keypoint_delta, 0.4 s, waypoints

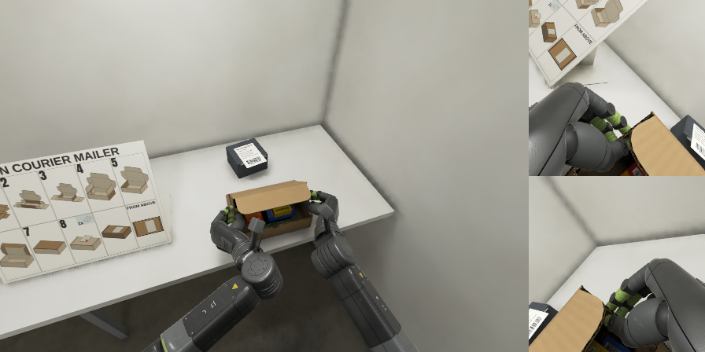R 120 557 459, -55 36 75, 81 -1 59, 0, tips 15 40 124, 21 54 125, 4 53 125, -12 46 119, -24 48 108. L -86 558 405, 11 37 92, 99 0 -12, 0, tips 18 -39 124, 25 -53 126, 3 -51 124, -12 -52 120, -24 -48 109. Base. Head -7 46. Camera 662, 0 72 70, 100 0 0

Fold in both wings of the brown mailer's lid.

R499503500495502495502502501t499498499i496501499m500502500r500502500l500502500 L501503502502500498502500499t496474488i494517492m501506496r500500500l499500500 B500500500 E500500
